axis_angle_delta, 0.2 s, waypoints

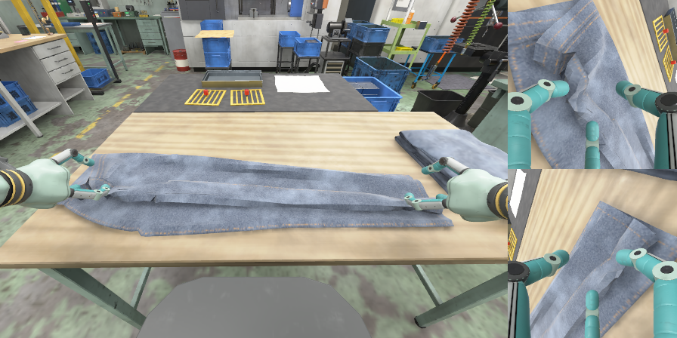R 429 -402 95, 77 -3 -64, -64 3 -77, 64, tips 0 -40 146, 35 20 147, -35 20 147. L 456 400 96, 77 0 -64, 64 1 77, 64, tips 0 40 147, 35 -20 146, -35 -20 147. Base. Head 0 41. Camera 107 0 439, 75 0 -66, 0 -100 0

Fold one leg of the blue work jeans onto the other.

right position: 0.0 0.0 2.5; rotation: 0.26 -0.93 0.27 0.1; gripper: 6.5; thumb: 0.0 0.0 0.0; index: 0.1 0.0 0.0; middle: -0.1 0.1 0.0
left position: 0.0 0.0 2.5; rotation: 0.31 -0.51 -0.80 0.1; gripper: 6.4; thumb: 0.0 0.0 0.0; index: 0.1 0.0 0.0; middle: 0.0 0.0 0.0
base: 0.0 0.0 0.0
